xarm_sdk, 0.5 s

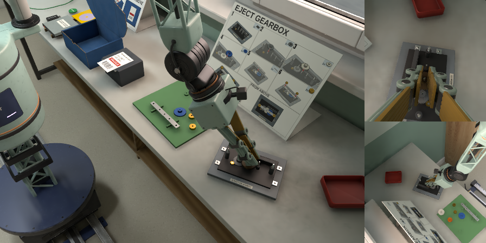R 764 487 61, 51 26 -82, 45 -89 0, 11. Camera 1051 0 757, -53 44 -72, 64 77 0
arm.set_servo_cartesian([763.8, 486.6, 60.9, -179.9, -35.0, 26.9])
arm.set_gripper_position(53)

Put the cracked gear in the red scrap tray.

arm.set_servo_cartesian([767.9, 489.3, 99.2, -179.9, -35.0, 25.6])
arm.set_gripper_position(35)
